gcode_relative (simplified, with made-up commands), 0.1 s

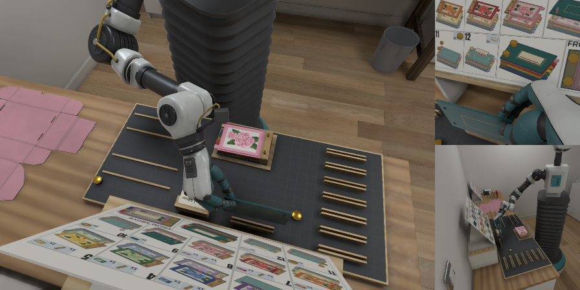R 495 -468 148, 52 32 -79, 51 -86 -2, 0, tips 15 39 124, 24 54 125, 6 54 126, -10 42 56, -22 41 51. Base. Camera 648 -627 725, -40 35 -85, 69 73 -3

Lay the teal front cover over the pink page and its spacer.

G91 G1 X-2.5 Y2.5 Z-0.2 A2.2 B1.3 C0.0 S0.0
